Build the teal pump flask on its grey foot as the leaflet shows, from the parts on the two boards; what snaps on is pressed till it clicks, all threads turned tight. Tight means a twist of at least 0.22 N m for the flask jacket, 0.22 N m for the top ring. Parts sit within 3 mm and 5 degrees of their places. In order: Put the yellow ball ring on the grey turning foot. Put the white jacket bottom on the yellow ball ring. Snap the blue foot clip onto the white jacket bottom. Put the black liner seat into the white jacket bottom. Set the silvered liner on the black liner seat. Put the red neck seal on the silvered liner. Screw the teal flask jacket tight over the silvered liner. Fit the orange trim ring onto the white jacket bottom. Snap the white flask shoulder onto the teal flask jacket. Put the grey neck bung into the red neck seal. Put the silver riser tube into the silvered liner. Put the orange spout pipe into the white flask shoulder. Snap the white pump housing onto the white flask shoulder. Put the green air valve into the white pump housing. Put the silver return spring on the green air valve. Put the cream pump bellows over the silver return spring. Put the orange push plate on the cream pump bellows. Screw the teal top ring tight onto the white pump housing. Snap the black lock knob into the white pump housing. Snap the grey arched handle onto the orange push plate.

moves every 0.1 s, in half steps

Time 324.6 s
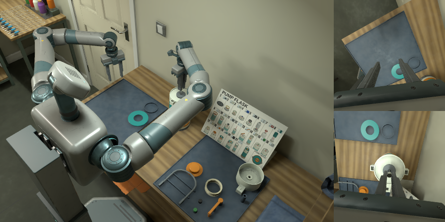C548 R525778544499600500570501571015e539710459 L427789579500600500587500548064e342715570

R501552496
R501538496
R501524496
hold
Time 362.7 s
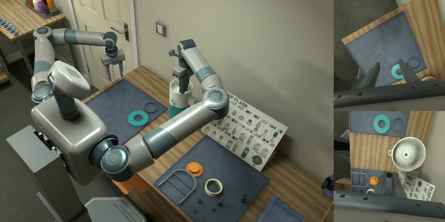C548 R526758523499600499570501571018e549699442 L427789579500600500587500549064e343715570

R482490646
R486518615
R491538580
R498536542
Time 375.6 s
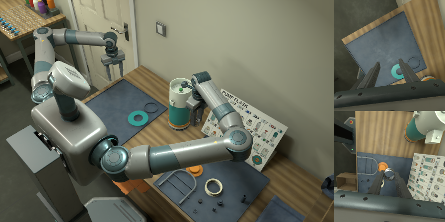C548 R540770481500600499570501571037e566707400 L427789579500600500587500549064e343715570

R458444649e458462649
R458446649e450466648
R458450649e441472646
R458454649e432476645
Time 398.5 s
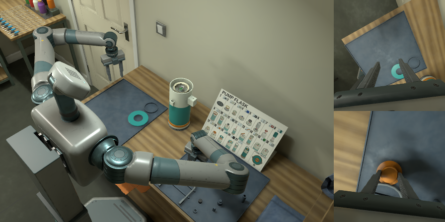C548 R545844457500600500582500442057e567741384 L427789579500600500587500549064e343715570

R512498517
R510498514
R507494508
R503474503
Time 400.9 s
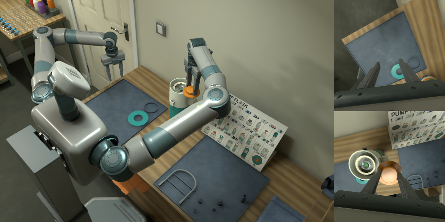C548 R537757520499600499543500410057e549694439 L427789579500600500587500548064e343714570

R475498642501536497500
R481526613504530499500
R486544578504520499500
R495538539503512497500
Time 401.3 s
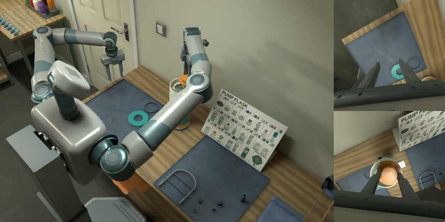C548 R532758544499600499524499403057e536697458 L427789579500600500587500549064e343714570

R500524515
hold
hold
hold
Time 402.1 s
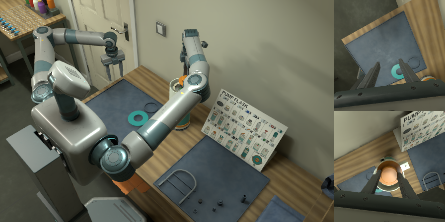C548 R532761546500600500522500402057e534699460 L427789579500600500587500549064e343714570

hold
R500498494
hold
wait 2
R487506492
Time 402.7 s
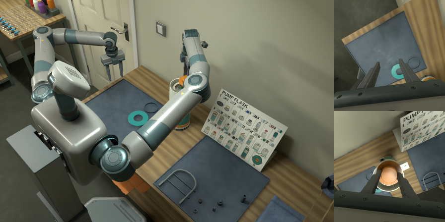C548 R532761546500600500522500402057e535699460 L427789579500600500587500548064e343714570

R474516489
R462522487e504508499
R460524487e502506499
R469524487501500502500e503508501
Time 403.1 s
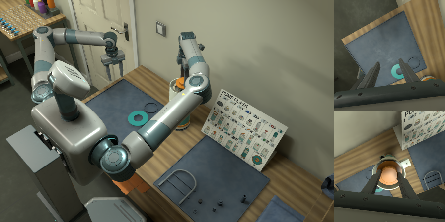C548 R528764545501600500522500402057e536699459 L427789579500600500587500548064e343714570

R478522490
R489520493
R494520495
R499520496
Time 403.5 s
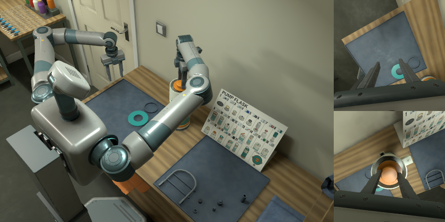C548 R525768544500600500522500402057e537701459 L427789579500600500587500549064e343714570

R499518496
R499512496
hold
hold
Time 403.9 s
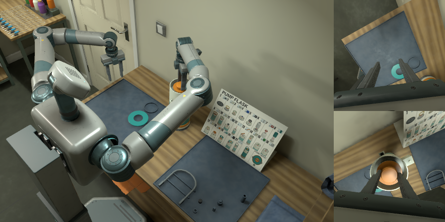C548 R525771544500600500522500402057e537702459 L427789579500600500587500548064e343714570

hold
R499500496500500500514
hold
hold
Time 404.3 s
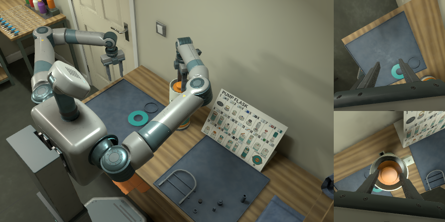C548 R525771544500600500522500402071e537702459 L427789579500600500587500549064e343714570

hold
R501484496 L508506491500504500500
R501462496 L520524483500512500500
R503434489 L540550473500526500500
R505410475500498500500 L559574461500538500500
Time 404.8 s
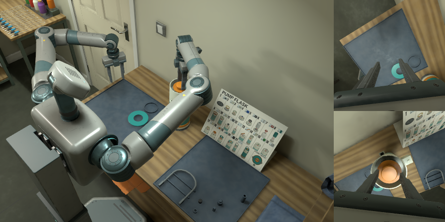C548 R525766544500600500522500402071e537700459 L430792577500600500590500543064e345716571

R510412445500492500500e520450456 L575594452500548500500
R515436407500486500500e548458424 L585606444500554500500
R523474371500480500500e574476393 L590612441501558497521
R525510352500478500500e585498375 L592614440501558497500
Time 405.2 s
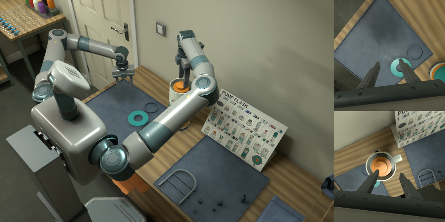C548 R527755532500600500528500404071e543693448 L443809570499600500599501516079e360722575

R526538341501476502500e587518368 L590614441501558497528
R526558341499476503500e580532366 L587610444499556498500
R524572342498476501494 L578600448499550498521
R523580344498476501500 L564582457499542498500
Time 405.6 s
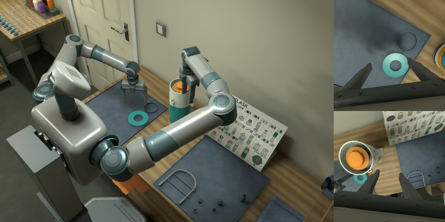C548 R532763507500600501541501409065e557696425 L457827561500600500599500485128e378731575

R522586347498476501495 L545558469502530499500
R522588349498476501500 L526532482502518499500
R521590353498476501495e538556367
R522594355498478501500e529556370 L503502495
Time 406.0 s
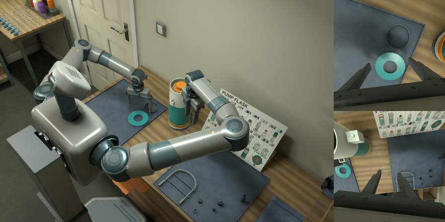C548 R536777483501600501553500415055e565704403 L463835557500600500596500472128e386735574

R521594357498478501495
R521596359498478501500
R522598361498478501496
R522600361498478501500
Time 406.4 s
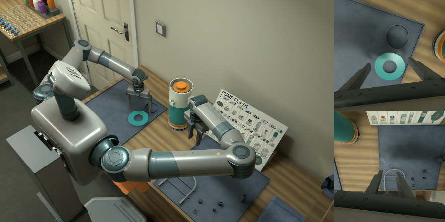C548 R540793461500600501563500422046e568714381 L463835557500600500596500471128e386735574

R520602362500478500493
R519602364500480500500
R519604366500480500500
R520604368500480500500e464538377
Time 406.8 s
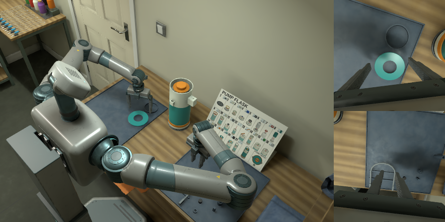C548 R544810439500600501572501430039e565724358 L463835557500600500596500471128e386735574

R520606370500480500500e458534385
R519606373499480498500
R516600384499482498500
R513586406499484498500
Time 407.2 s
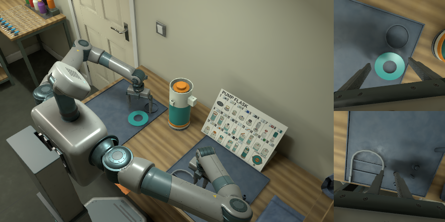C548 R547826421500600501578501438039e558729339 L463835557500600500596500471128e386736574

R509562434
R503536463
hold
hold
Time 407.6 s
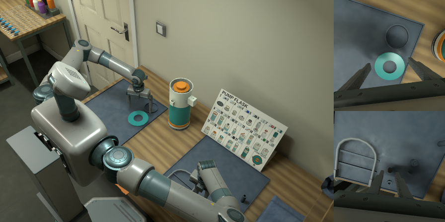C548 R549836410500600501582500442039e555731334 L463835557500600500596500471128e386736574

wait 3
R497498499
R496498501 L496498501
R494498502
hold
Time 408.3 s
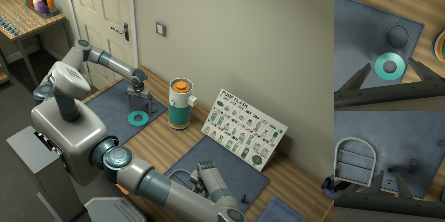C548 R549836410500600500582500442039e555731334 L463835557500600500596500471128e386736574

R496496501
hold
hold
L496518501
L494538502
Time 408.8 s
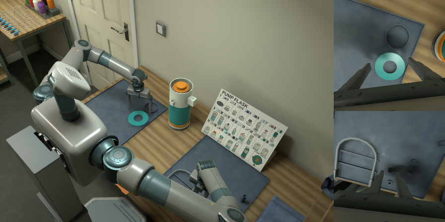C548 R548836410500600500582500442039e555731334 L463835557500600500596500471128e386736574

L494552502e505528496
L496554501499500498500e509528495
L495550497e509526495
L494542494
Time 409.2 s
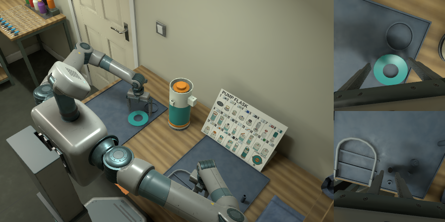C548 R548836411500600500582500442039e555731334 L462844558500600500596500471128e387740574

L493528485
L492514481
L495504483
hold
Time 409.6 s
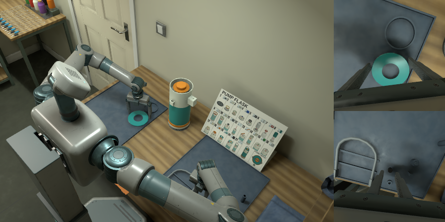C548 R548836411500600500582500442039e555731334 L462847555500600500596500471128e387742573

hold
hold
L498498501500500500486
hold
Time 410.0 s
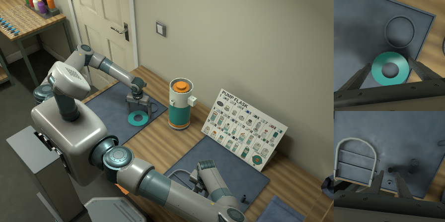C548 R548836411500600500582500442039e555731334 L462847555500600500596500471126e387743573

hold
hold
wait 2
L497476499
L497448499
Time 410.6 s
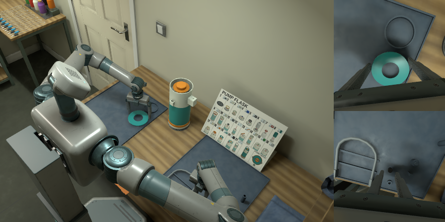C548 R548836411500600500582500442039e555731334 L462846555500600500596500471126e387742573

L497410499
L497380499e484434509
L496356501e484416509
Re503498503 L498342501e483410507
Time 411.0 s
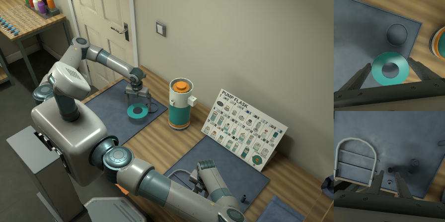C548 R548836410500600500582500442039e555732334 L462827555501600500596499471126e384733575

L499336498e484412503
L504332499498496501500e489412499
L512336498498490501500e501416496
L525336499498484501500e514414491
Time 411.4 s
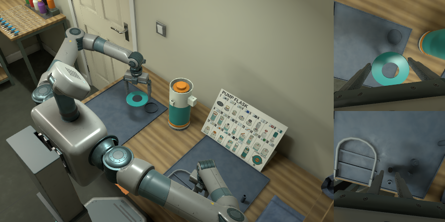C548 R548836410500600500582500442039e555731334 L463803555501600500596499473126e381718575

L541340498499474503500
L555344495501464502500
L574352496500454500500
L588362494500444500500
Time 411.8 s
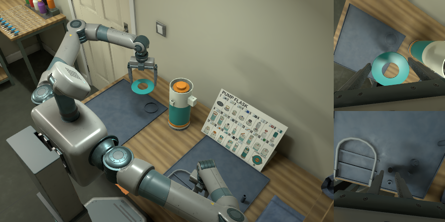C548 R548836411500600500582500442039e555731334 L473775555500600500600500495126e388705573

L603374495500434500500
L617388493500426500500e615432454
L628408494502420499500e625440444
L634430492502416499500e632454438
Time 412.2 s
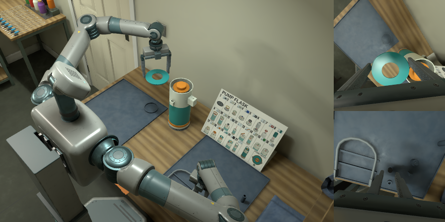C548 R548836411500600500582500442039e555731334 L492758554499600499593501536126e405694566

L632460493502416499500e633478436
L623490493501422497500e623496439
L596524498501440497500
L565546499501458497500
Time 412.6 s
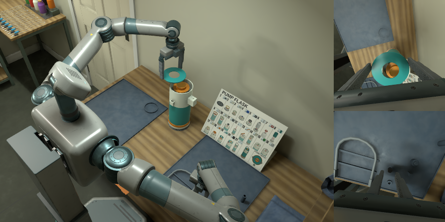C548 R549836410500600500582500442039e555731334 L512757553499600499571501570126e425691556

L532544501
hold
hold
hold
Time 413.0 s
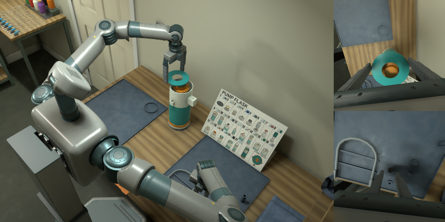C548 R548836411500600500582500442039e555731334 L514761553500600500566500575126e429694555

hold
hold
L510508491
L521516479502498499500
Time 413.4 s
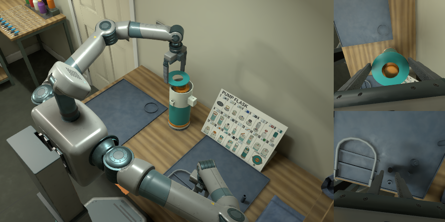C548 R548836410500600500582500442039e555731334 L515762552500600499566501575126e429695555

L529524472
L529526472
L519526480
L509524489
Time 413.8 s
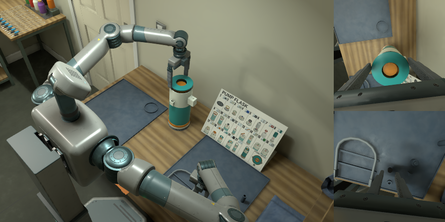C548 R549836410500600500581500442039e555731334 L520767548500600501566500575126e434697552

L501522496
L497520499
L496514499
hold
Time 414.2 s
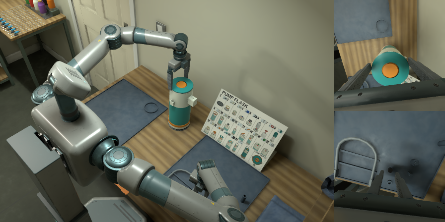C548 R548836411500600500582500442039e555731334 L520770548500600501566500575126e435699553

hold
hold
L498500501500500500510
L496498501
L494492502
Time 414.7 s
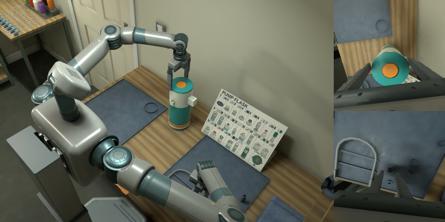C548 R548836410500600500582500442039e555731334 L521770548500600501566500575128e435699553

L494484502
L496478499
L499478496
L507482489e518490484
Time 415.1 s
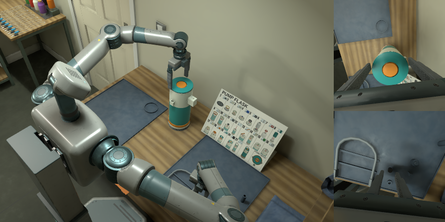C548 R548836410500600500582500442039e555731334 L520768548500600501566500575128e435698552

L516488483
L521496479
L519500481500500500462
L512504486
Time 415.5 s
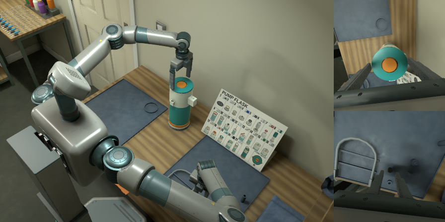C548 R548836410500600500582500442039e555731334 L524767545500600501566500575110e438697550

L508504491
L501506496
L499510498
L497512499
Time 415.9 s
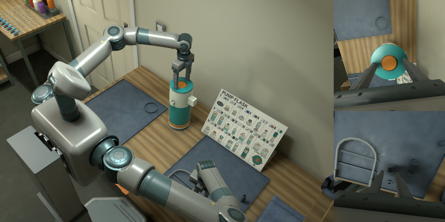C548 R548836410500600500582500442039e555731334 L525768544500600501566500575090e439698549

L497512499
L496516499
L496522501
L496524501
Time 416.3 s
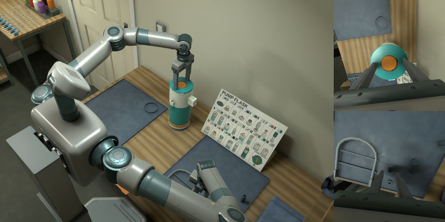C548 R548836410500600501582500442039e555731334 L525768544500600500566500575090e440699549

hold
hold
L496524501500524500500
L496524501500552500500
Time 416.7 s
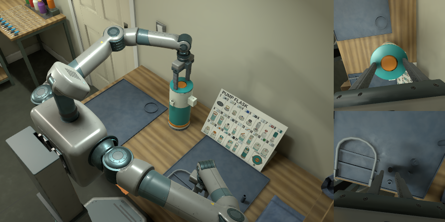C548 R548836410500600501582500442039e555731334 L525768544500600500568500574090e440699549

L496524501500588500500e506524505
L496524501500616500500e505520503
L496524501500634500500
L496524501500640500500
